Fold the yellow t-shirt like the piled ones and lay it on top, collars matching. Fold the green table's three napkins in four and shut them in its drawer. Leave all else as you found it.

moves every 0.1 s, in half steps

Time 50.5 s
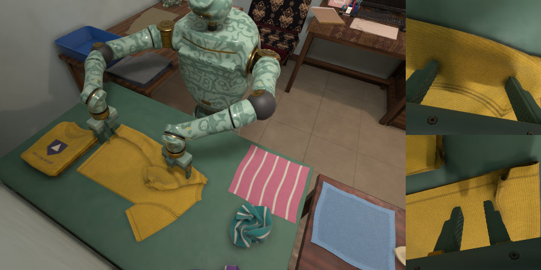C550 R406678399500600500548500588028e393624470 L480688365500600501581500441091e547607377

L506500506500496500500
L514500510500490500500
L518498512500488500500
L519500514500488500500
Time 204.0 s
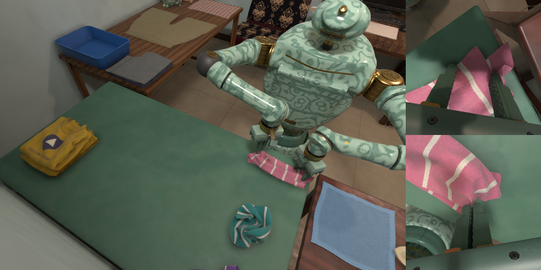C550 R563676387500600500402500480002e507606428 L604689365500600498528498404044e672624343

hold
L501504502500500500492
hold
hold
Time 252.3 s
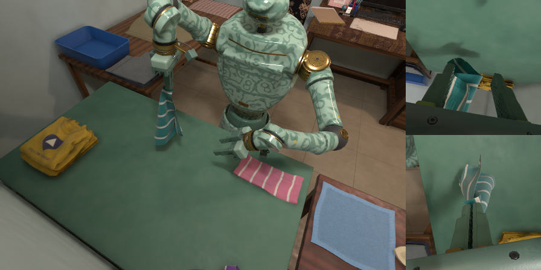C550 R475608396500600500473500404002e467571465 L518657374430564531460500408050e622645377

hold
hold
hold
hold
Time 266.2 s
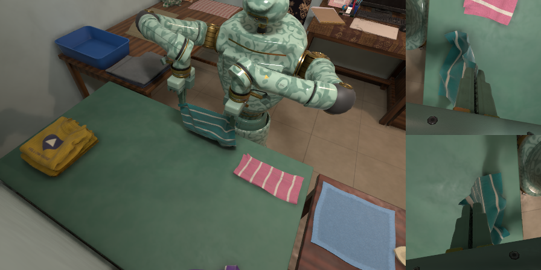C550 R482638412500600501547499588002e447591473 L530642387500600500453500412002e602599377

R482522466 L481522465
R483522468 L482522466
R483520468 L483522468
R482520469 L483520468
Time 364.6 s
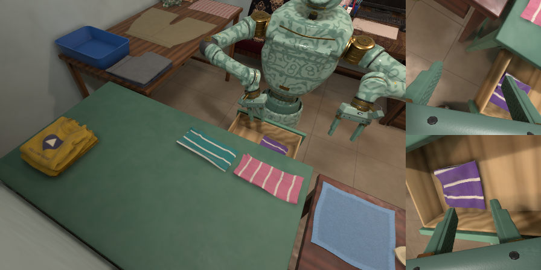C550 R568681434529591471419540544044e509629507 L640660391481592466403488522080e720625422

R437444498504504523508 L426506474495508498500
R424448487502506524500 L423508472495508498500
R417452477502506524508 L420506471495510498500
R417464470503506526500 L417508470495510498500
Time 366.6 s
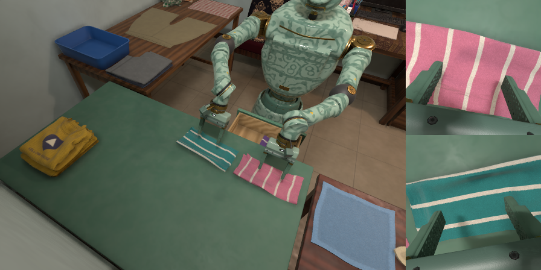C550 R510672397481593469415500553080e526618486 L571679360479590462412500548080e642631422

hold
hold
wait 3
L501500502
hold
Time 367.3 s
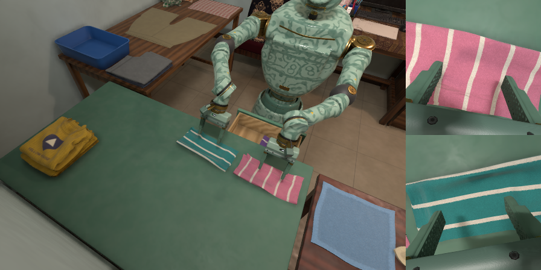C550 R510672396480593468415500553080e526618486 L571680360479590462412499548080e642632422

hold
R503498501
hold
R500508500 L500502500
R495524498 L497510499
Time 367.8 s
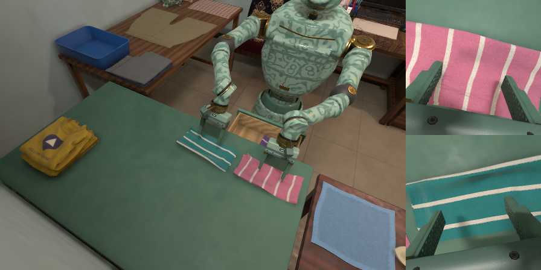C550 R510673396480593468415500553080e527618486 L571680360479590462412499548080e642632422

R493540495 L495516498
R492544493 L495518498
R493542495 L499518498
R497536495 L500518500
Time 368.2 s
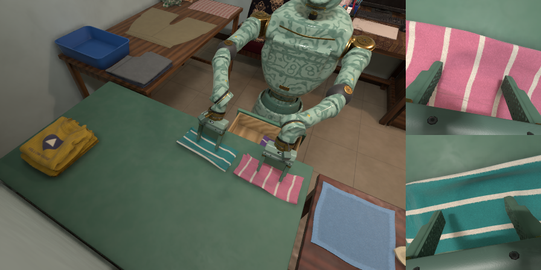C550 R508681395481593468415500553080e530623483 L570684360479590462412499548080e640633424

R498530496 L500516500
R499522498 L498514501
R501516502 L500512500
R501510502 L500510500
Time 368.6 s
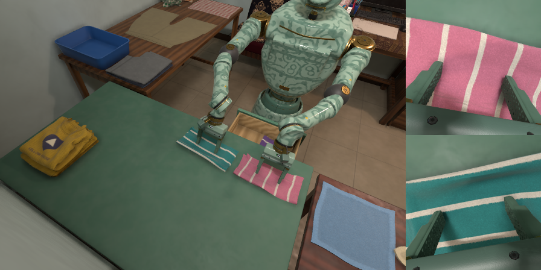C550 R508687394481593468415500553080e532627482 L570687359479590462412499548080e638634425

R501506502 L501506502
L501502502
hold
hold
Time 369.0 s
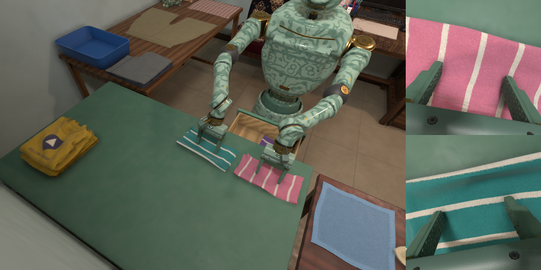C550 R508688394480593468415500553080e532627482 L570688359478590462412499548080e638634425

R500504500
R500504500500500500490 L501504502500500500490
R501504502500500500490 L500504500500500500490
hold
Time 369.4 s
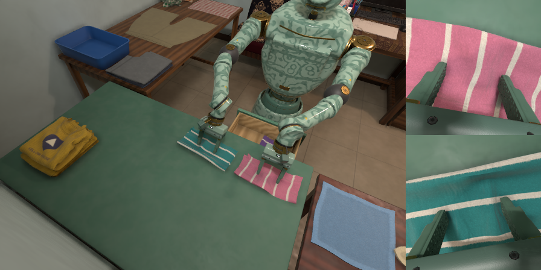C550 R508688394480593468415500553071e532627482 L570688359478590462412499548070e638634425

hold
hold
R500504500502502499490 L501504502500500500490
R500504500502502499490 L501504502499500498490
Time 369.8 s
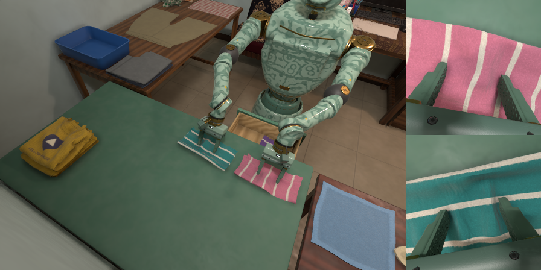C550 R508688394480593468416500554061e532627482 L570688360478590461412499548061e638634425

hold
L502504499502500499503
R501504502500500500490 L502504499502500499490
R501504502500500500490 L500504500500500500490
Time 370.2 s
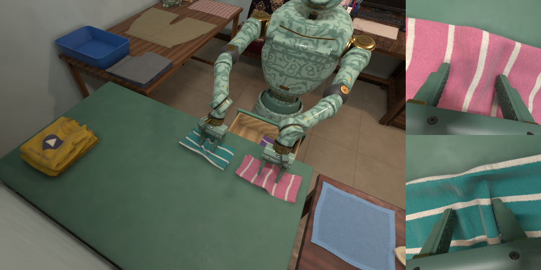C550 R508688394480593468416500554051e532627482 L570688359479590462412500548051e638634425

hold
R498504501500500500503
hold
R499504503502500499490 L501504502502500499490
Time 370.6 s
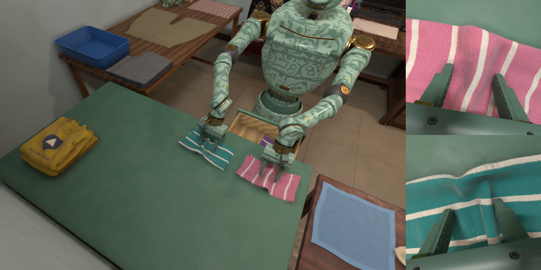C550 R508688394480592468415500553053e532627482 L570688359478590462412500548053e638634425

R501504502502500499490 L501504502502500499490
hold
R500504500500500500503
R500504500500500500490 L502504499500500500490
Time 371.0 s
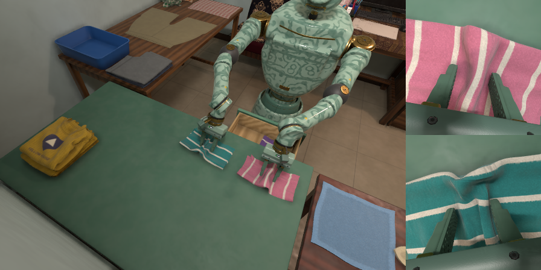C550 R508688394480593468415500553045e532627482 L569688359478590462412499548034e638634425

R501504502500500500490 L502504499500500500490
hold
L501504502500500500503
hold
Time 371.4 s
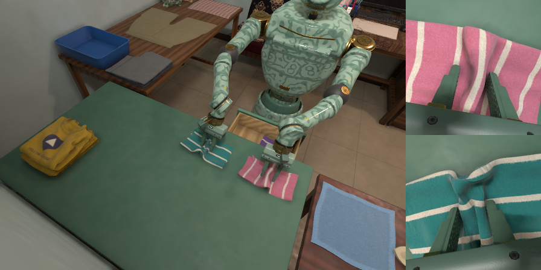C550 R508688394480592468415500553035e532627482 L570688359478590462412499548036e638634425

R501504502502500499490 L500504500500500500490
R501504502502500499490
R500504500500500500490
hold
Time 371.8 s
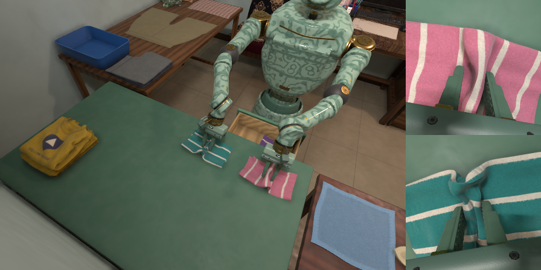C550 R508688394480592468415500553024e532627482 L569688359478590461412499548027e638634425

R499504503500500500493 L501504502502500499490
L501504502502500499490
hold
hold
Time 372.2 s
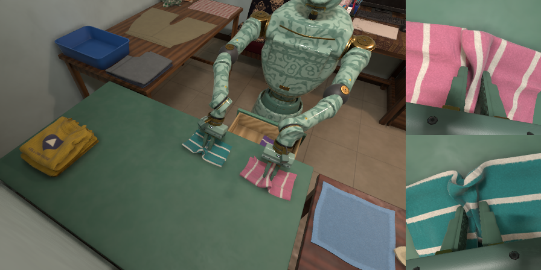C550 R508688394480592467415500553017e531627483 L570688359478590462412499548017e638634425

R500504500502502499493 L501504502500500500493
hold
hold
R501504502
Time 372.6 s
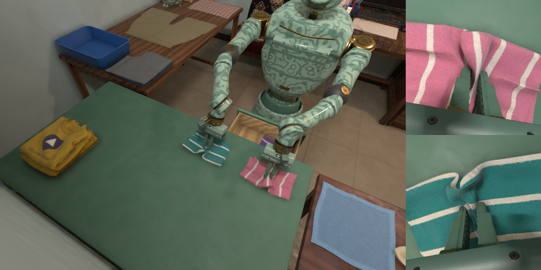C550 R508688394480593468416500554011e532627482 L570688359478590462412500548010e638634425

R501504502500500500495 L500504500502500499495
R501504502500500500495 L500504500502500499495
hold
hold
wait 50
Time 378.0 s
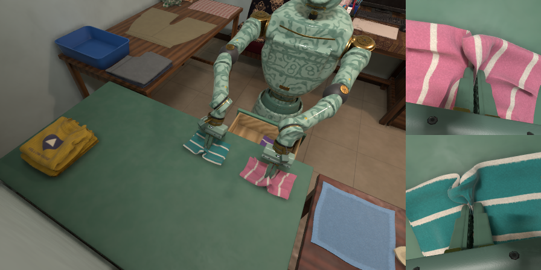C550 R508688394480593468416500554004e532627482 L570688359479590462412500548003e638634426

R500494500 L501494502
R500482500 L501482502
R500468500 L500468500
R501458502 L501458502
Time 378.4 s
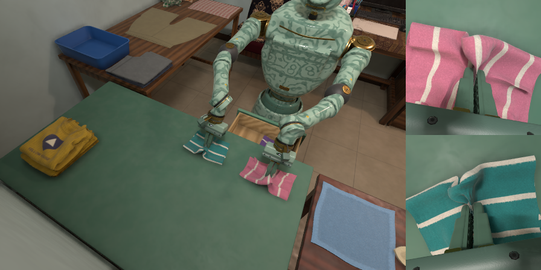C550 R508683394480593468416500554004e531625483 L569684359479590462412500548003e639633425

R502456504 L501454502
R501456502 L503456501
R501472502 L501470502
hold
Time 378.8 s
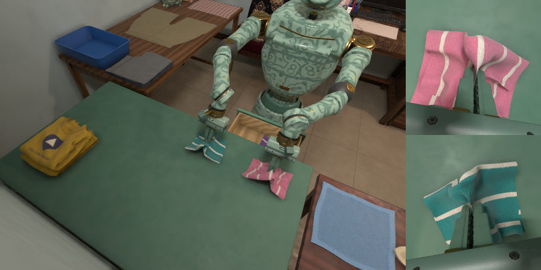C550 R508676394480593468416500554004e530621483 L570676359479590462412500548003e640630423

hold
L500500500
R501498502
hold
R498496501 L501496502
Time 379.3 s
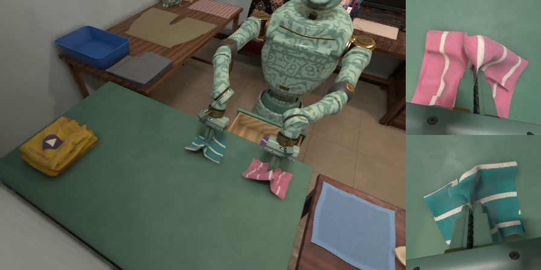C550 R508676394480593468416500554004e530621483 L570676359479590462412500548003e639629423

R499484503 L502482504
R503470505 L503464505
R502458508 L504452511
R502452508 L506448515
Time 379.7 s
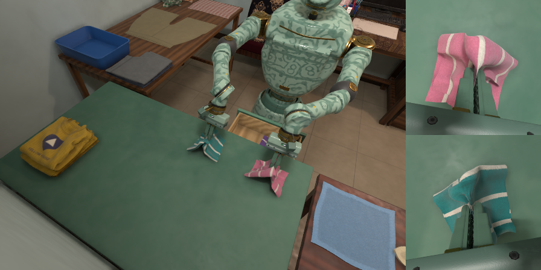C550 R508671395480593468416500554004e528618484 L570670361479590462412500548003e641628422

R502452512 L507450517
R500452516 L505454522
R499458519 L506464528
R498464522 L506472536502498499500e519492489
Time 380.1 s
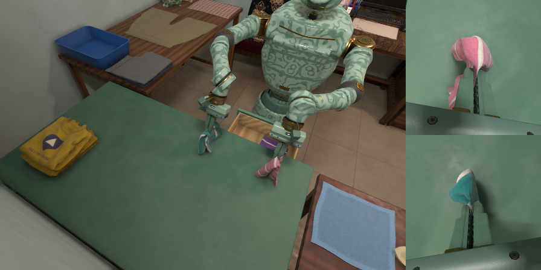C550 R508662398480593468416500554004e525612487 L571661365479590462412500548003e645626420

R496468525502500499500 L504480545504498498500
R490472531 L501480559505500497500
R486476537502500499500 L498482572505500497500
R482478542 L498486579505500497500
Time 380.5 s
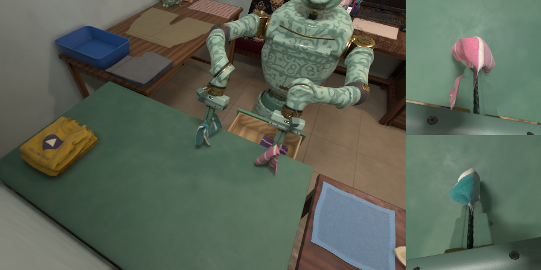C550 R506656404480593469416500554004e519608493 L571657377480591464412500548003e649625418

R477480545504500498500 L497490582505500497500
R473484547 L497494582507500496500
R474488548 L498498583506500499500
R475490546502500499500 L499502585507500501500
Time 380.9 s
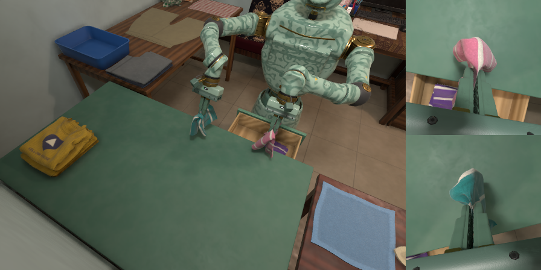C550 R501653414481594470416500554004e512605502 L571656393482593467412499548003e650625417

R477494542 L500504587508500502500
R482496533 L500506587506500503500
R488498520 L498508583506500503500
R496498509 L495508578507502501500
